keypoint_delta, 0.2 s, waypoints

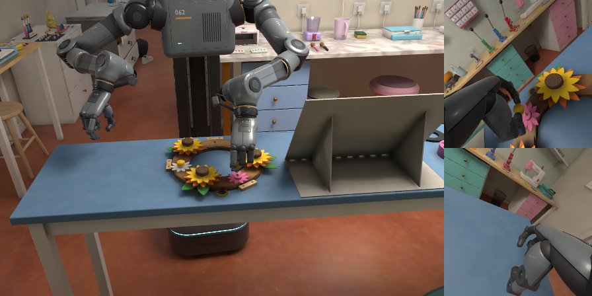R -384 519 1005, 1 100 -1, -43 -1 -90, 26, tips 17 17 107, 27 76 109, 6 43 75, -13 40 67. L 35 546 853, -1 100 0, 7 0 100, 8, tips 17 -29 107, 25 -62 109, 6 -45 64, -14 -43 57. Base. Camera 603, -1 49 87, 100 2 0

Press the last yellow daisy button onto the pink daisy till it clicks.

R500500500502500504498500496t500500500i500500500m500500500r500500499 L500502500500499493501499508t502495497i499507497m500500500r500501501 B500500500
